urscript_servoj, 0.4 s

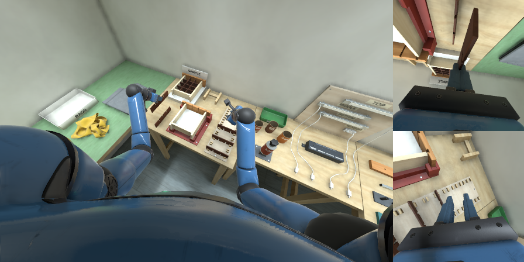R joints -13 13 112 0 -85 130, 610 -96 159, 63 14 -77, 71 -50 49, 25. L joints 23 26 89 25 -83 -37, 673 370 143, 61 -19 -77, 30 95 1, 4. Torso joints 728. Base. Camera 97 13 771, 51 10 -85, 19 -98 0
servoj([-0.2250, 0.2287, 1.9512, -0.0073, -1.4830, 2.2733]) # right
rq_move(187) # right
servoj([0.4067, 0.4574, 1.5474, 0.4327, -1.4500, -0.6437]) # left
rq_move(244) # left
set_torso([0.728])
set_base([0.000, 0.000, 0.0000])

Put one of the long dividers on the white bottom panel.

servoj([0.2098, 0.3100, 1.8273, 0.3249, -1.5113, -0.4346]) # left
rq_move(254) # left
set_base([0.000, 0.000, 0.0001])
